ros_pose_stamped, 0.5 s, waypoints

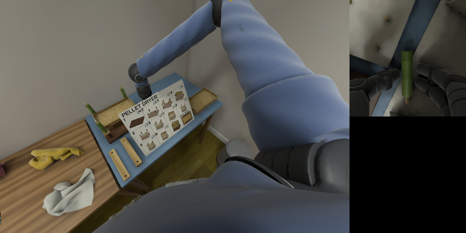R 642 -47 804, -6 -5 -100, -71 -70 8, 30, tips 0 -27 177, 15 26 178, -15 25 178. Base. Camera 127 -28 1480, 57 -20 -80, -33 -94 0
pose: {position: {x: 0.6423, y: -0.0469, z: 0.8045}, orientation: {x: 0.921, y: -0.388, z: -0.018, w: 0.035}}
gripper: {position: 0.0295}
thumb: {thumb_x: 0.0000, thumb_y: -0.0266, thumb_z: 0.1766}
index: {index_x: 0.0152, index_y: 0.0256, index_z: 0.1780}
middle: {middle_x: -0.0152, middle_y: 0.0252, middle_z: 0.1782}
base: {forward: 0.0000, left: 0.0000, turn_left: 0.000}

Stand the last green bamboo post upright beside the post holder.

pose: {position: {x: 0.6424, y: -0.0469, z: 0.8045}, orientation: {x: 0.921, y: -0.388, z: -0.017, w: 0.035}}
gripper: {position: 0.0198}
thumb: {thumb_x: 0.0000, thumb_y: -0.0216, thumb_z: 0.1764}
index: {index_x: 0.0152, index_y: 0.0206, index_z: 0.1780}
middle: {middle_x: -0.0152, middle_y: 0.0202, middle_z: 0.1782}
base: {forward: -0.0001, left: 0.0001, turn_left: 0.000}
